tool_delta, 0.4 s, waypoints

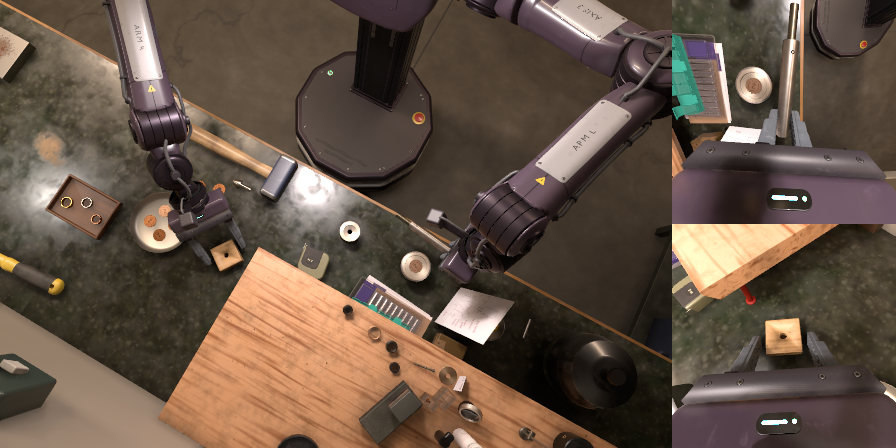R -226 928 120, 31 73 -61, -89 0 -46, 66. L 221 862 107, -9 99 7, 60 0 80, 18. Camera 949, 0 98 18, 100 0 0

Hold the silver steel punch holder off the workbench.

R527471454501512519500 L507497497502502501482
